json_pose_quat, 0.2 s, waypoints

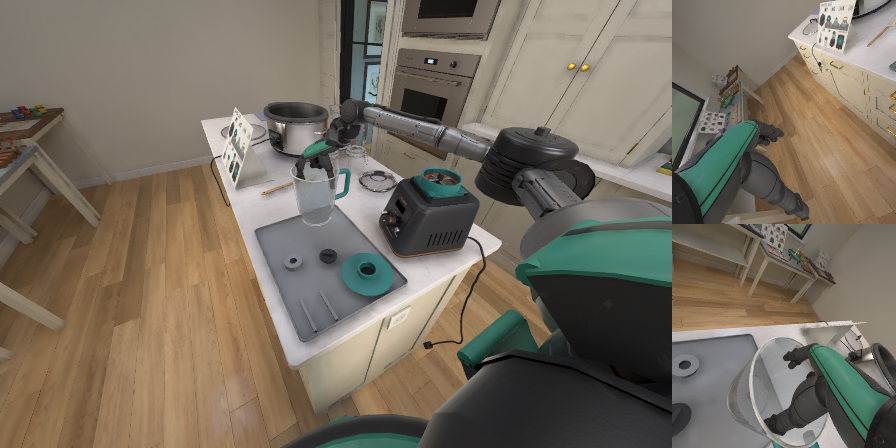R 608 -284 198, 1 -1 -100, 80 61 0, 89, tips 15 -3 125, 23 105 125, 6 98 127, -10 40 66, -21 39 60. L 411 406 375, 0 0 -100, -100 0 0, 96, tips 15 12 123, 21 -106 124, 4 -106 125, -13 -107 122, -28 -104 102. Base. Head -30 40. Camera 83 -43 533, 65 -38 -66, -50 -87 1
{"right": {"position": [0.608, -0.284, 0.198], "rotation": [0.005, 0.444, 0.896, 0.000], "gripper": 0.089, "thumb": [0.015, -0.003, 0.125], "index": [0.023, 0.105, 0.125], "middle": [0.006, 0.098, 0.127], "ring": [-0.010, 0.040, 0.066], "little": [-0.021, 0.039, 0.060]}, "left": {"position": [0.411, 0.406, 0.375], "rotation": [0.001, 0.707, -0.707, 0.000], "gripper": 0.096, "thumb": [0.015, 0.012, 0.123], "index": [0.021, -0.106, 0.124], "middle": [0.004, -0.106, 0.125], "ring": [-0.013, -0.107, 0.122], "little": [-0.028, -0.104, 0.102]}, "base": [0.000, 0.000, 0.000], "head": [-0.524, 0.698]}

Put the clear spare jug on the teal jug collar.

{"right": {"position": [0.554, -0.287, 0.275], "rotation": [0.007, 0.552, 0.834, -0.001], "gripper": 0.096, "thumb": [0.019, -0.031, 0.113], "index": [0.023, 0.107, 0.124], "middle": [0.005, 0.125, 0.119], "ring": [-0.010, 0.040, 0.065], "little": [-0.021, 0.040, 0.059]}, "left": {"position": [0.411, 0.406, 0.376], "rotation": [0.000, 0.707, -0.707, 0.000]}}
